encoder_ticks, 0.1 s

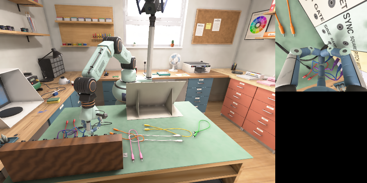R joints 21 54 65 3 54 37, 603 -230 904, 4 -1 -100, 50 -86 2, 1, tips 0 -9 133, 6 3 130, -8 6 133. Torso joints 307. Base. Camera 1141 -69 1339, -92 12 -38, 13 99 1
2284,2662,2786,2082,2663,2473,1,0,-9,133,6,3,130,-8,6,133,307,0,0,2048

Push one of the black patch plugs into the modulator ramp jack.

2287,2668,2783,2082,2660,2469,0,0,-5,130,4,2,129,-2,1,129,307,0,0,2048
